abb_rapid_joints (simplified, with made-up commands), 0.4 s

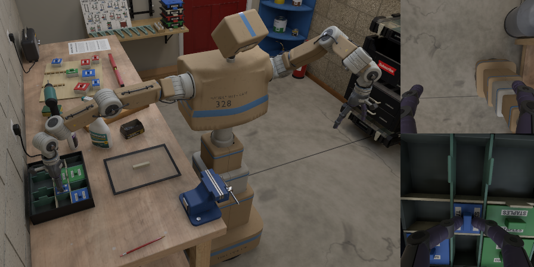R joints -46 106 -50 32 24 67 -58, 150 -816 934, 1 0 -100, -100 -1 -1, 11, tips 0 -14 145, 0 14 146. L joints 142 20 -145 67 -83 54 -153, 440 356 1147, 0 0 -100, 0 -100 0, 126, tips 0 75 146, 0 -74 147. Torso joints 501. Base. Camera 1199 -673 1965, -71 32 -63, 39 92 2
T_ROB_R: MoveAbsJ [-46.3,106.3,-50.1,31.9,23.7,67.0,-58.2], v10, fine, tool0;
T_ROB_R: g_MoveTo 11.3;
T_ROB_R: Set_thumb [0.0,-14.2,145.1];
T_ROB_R: Set_index [0.0,13.7,145.6];
T_ROB_L: MoveAbsJ [141.7,19.9,-145.3,67.4,-83.5,54.5,-153.3], v10, fine, tool0;
T_ROB_L: g_MoveTo 126.1;
T_ROB_L: Set_thumb [0.0,74.5,146.0];
T_ROB_L: Set_index [0.0,-74.1,146.5];
Set_torso [500.5];
Set_base [0.0,0.0,0.0];

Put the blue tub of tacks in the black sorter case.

T_ROB_R: MoveAbsJ [-38.6,108.4,-57.6,33.0,25.9,69.0,-56.4], v80, fine, tool0;
T_ROB_R: g_MoveTo 16.7;
T_ROB_R: Set_thumb [0.0,-16.9,146.1];
T_ROB_R: Set_index [0.0,16.7,146.5];
T_ROB_L: MoveAbsJ [141.7,20.0,-145.3,67.4,-83.5,54.5,-153.4], v10, fine, tool0;
